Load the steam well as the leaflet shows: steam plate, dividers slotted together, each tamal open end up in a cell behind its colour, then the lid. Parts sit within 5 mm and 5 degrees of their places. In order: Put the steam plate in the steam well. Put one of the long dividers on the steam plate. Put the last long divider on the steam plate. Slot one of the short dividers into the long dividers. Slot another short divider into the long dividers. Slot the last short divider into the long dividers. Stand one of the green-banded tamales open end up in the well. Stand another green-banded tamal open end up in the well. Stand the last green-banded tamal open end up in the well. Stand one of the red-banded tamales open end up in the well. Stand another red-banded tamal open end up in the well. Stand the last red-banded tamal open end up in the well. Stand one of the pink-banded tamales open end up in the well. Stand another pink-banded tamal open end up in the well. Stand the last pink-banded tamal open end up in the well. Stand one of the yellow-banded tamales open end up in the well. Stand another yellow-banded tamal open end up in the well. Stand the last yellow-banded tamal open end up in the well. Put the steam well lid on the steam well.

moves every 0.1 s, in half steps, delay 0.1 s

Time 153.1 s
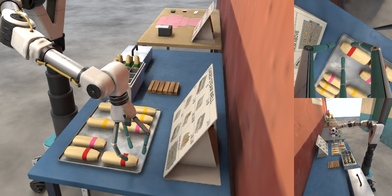C528 R482653435517598496404518522060t500464700i532518700m468519699e390553470

R497540503500500500500t500505500i495498500m504497500
R497530503t500505500i495497500
Rt500501500i498499500m501499500
Rt500504499i493497498m506497499
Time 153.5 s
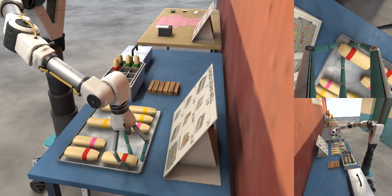C528 R481661435517599496404517522052t500469700i528516700m471516699e392558472

Rt500507498i490495497m510495498
hold
Rt500505499i489495498m512495498
Rt500495502i499502501m503502501
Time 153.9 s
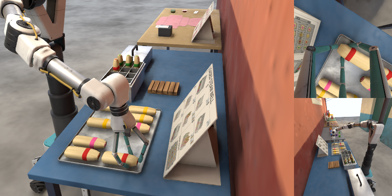C528 R481662435517599496404517522044t500475698i527513699m472513699e392558472

Ri499503501
Rm504503500
Ri497503500
R497496503
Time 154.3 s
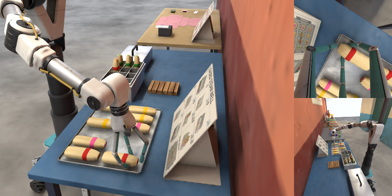C528 R481662435517598496404517522049t500471700i528514700m472515700e392558472

R497482503i496502500m505501500
R499466504
R500446503i495500499m506500499
R499432504i494499499
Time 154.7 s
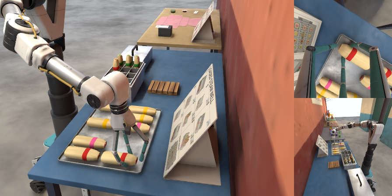C528 R481659435517599496404517522050t500470700i528517701m472517701e391557472

R489424507i494498498
R477424509i493498498m506498498
R451428514i493498498
R432438518i493498498m507498498e425456465
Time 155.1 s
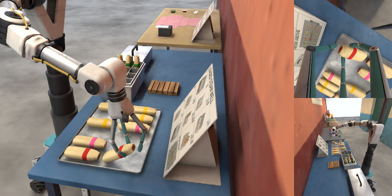C528 R478646435517598495404518522049t500470700i527516700m473516700e384548467

R419454521m507498499e415460467
R418468522i493498499
R426482521i493498499m508498499
R440492517t500503500i497499500m504500499
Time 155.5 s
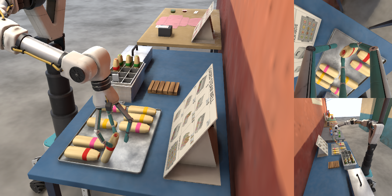C528 R467640438517598495404518522048t500470700i527515699m473515700e372542463

R463496513t500506500i499500500m501500500
Rt500506500i500501500m500501500
Rt500501500i499500500m501500500
Rt500503499i493497499m507497499
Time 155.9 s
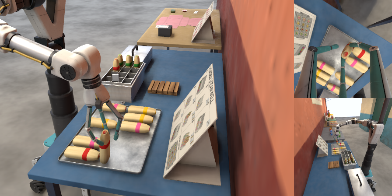C528 R460640440517598495404518522045t500477700i528515700m472515700e365541461

R500498503t500507497i487494497m512494497
Rm512494497
Ri488496497
hold
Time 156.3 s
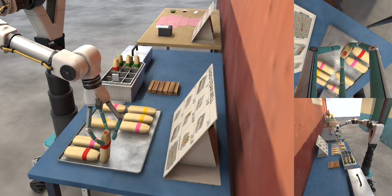C528 R460640440517599496404517522037t500483697i526512699m473511699e365541461

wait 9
R499484504t500502500i487496497m514497497
R499470504t500506498i481493495m519493495
R499456510t500506498i480492494m520493494
R500448521
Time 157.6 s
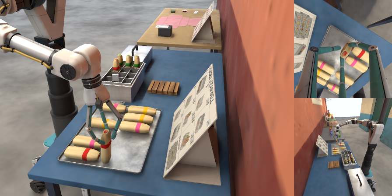C528 R460639440517599496404517522034t500486696i526510699m474510699e364541461

R501442548
R502438578
R502434602
R502436618
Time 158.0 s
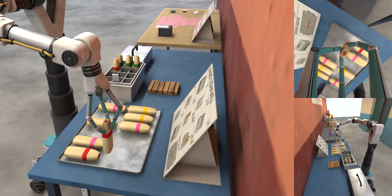C528 R461629448517598495404518522030t500489695i526508698m474508698e362536461

R504438625e499470502
R506442629e510468503
R505446630
R503450632
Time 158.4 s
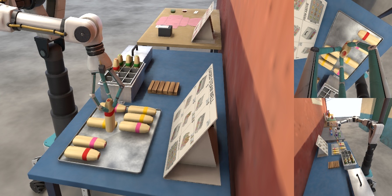C528 R462619468517598495404518522030t500489695i526508698m474508698e363530461

R503452632
R505454633
R505458633501500498500
R503460634e545472515
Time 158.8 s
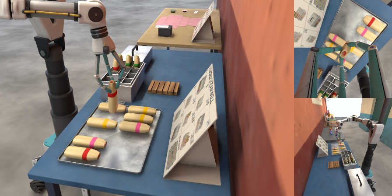C528 R463612487517598495404518522030t500489695i526508698m474508698e367527462

R503462634
R503464634
R505468636
R505472636
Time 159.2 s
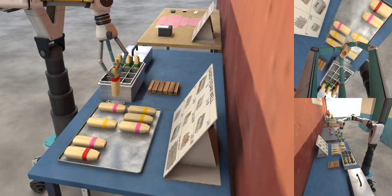C528 R464606509518598495404519522030t500489695i526508698m474508698e377522466

R504476637e577470539
R504480637
R504484637
R504486640501498498500
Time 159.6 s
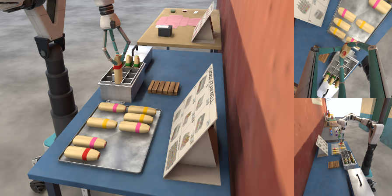C528 R465602531518598495404518522030t500489695i526508698m474508698e391517473

R504492640
R505496639
R504504637e589488581
R504510637
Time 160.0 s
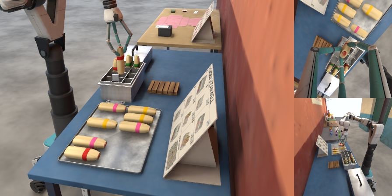C528 R466601555518598496404519522030t500489695i526508698m474508698e407514484

R504518637
R503524634
R504532627
R502536618
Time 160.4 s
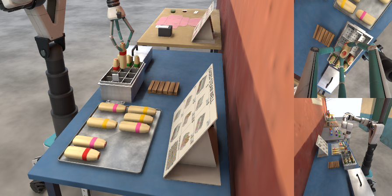C528 R467605580518598496404519522030t500489695i526508698m474508698e426514504

R502534593
R501526567
R500514534
R498506514
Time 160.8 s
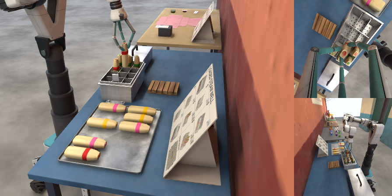C528 R468610595518598496404519522030t500489695i526508698m474508698e433517515

hold
hold
hold
hold
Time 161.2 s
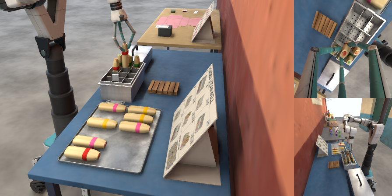C528 R468611596519598496404519522030t500489695i526508698m474508698e433517515

R496524505498502499500
R494552508
R494584508498502499500e515538516
R498596506
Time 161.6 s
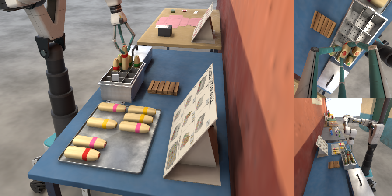C528 R467618596519598495405519523030t500489695i526508698m474508698e434520517

R497592503
R499576502
R499552502
R497530503
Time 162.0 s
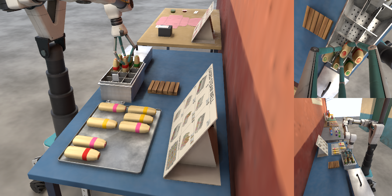C528 R467631596519598495405520523030t500489695i526508698m474508698e436526519

R497514503
hold
hold
R500500503
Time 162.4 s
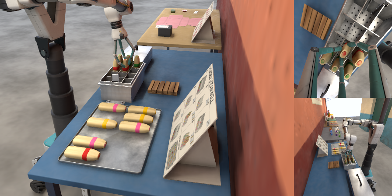C528 R467634596519598495405520523030t500489695i526507698m474508698e437529519

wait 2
R500500503i490498498m510498498
R502500501i500500501m500500501
Rt500499500i501501500m499501500
R502500501t500498500i501501500m499501500
Rt500497500i501501499m499501499
Rt500497500i502502500m498502500
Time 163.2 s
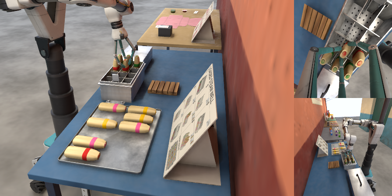C528 R467634596519598495405520523035t500488695i528508698m472508699e437529519

Rt500485502i506508500m494507500
R500496503t500483504i505509501m494509501
R500484503t500485503i502506501m498507501
R500468503t500492502i500503501m500503501
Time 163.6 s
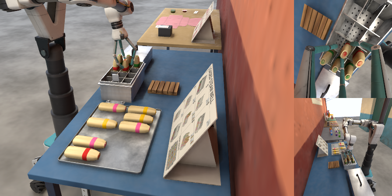C528 R467634596519598495405520523056t500471698i534516699m466517699e437529519

R499448502t500495500i498501500m502501500
R498436496t500497500
R494438476
R492450451
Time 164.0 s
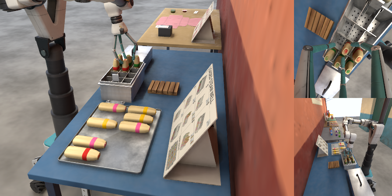C528 R467626595519598496405520523060t500464699i532518699m468519699e436525518

R488466416
R483480391e438480403
R482490374
R478500368
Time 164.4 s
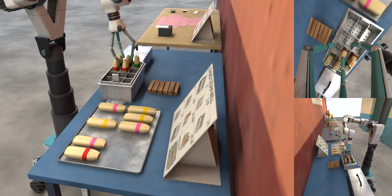C528 R465620578520598496405520523060t500464699i532518699m468519699e425520502

R480506370
R480510370
R480514370499500502500e405508411
R480516370
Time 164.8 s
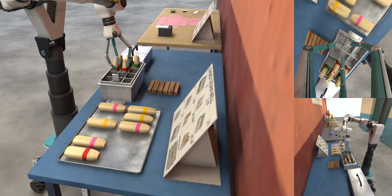C528 R462622558519598496405520523060t500464699i532518699m468519699e414520488

R481518371
R481518371
R481522371499500502500
R481522371e395518444
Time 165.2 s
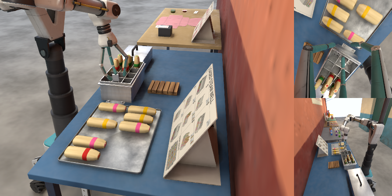C528 R459625536519598496405519523060t500464699i532518699m468519699e397523474

R481524371e398518453
R481524371e399518458
R480524372e404524465
R480526372e407522470
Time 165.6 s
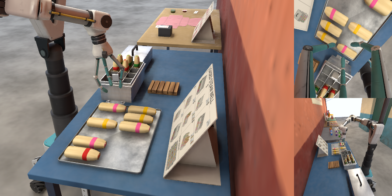C528 R456629514518598496404519522060t500464699i532518699m468519699e380526466

R480528372
R480530372499500502500
R481530371
R480532372
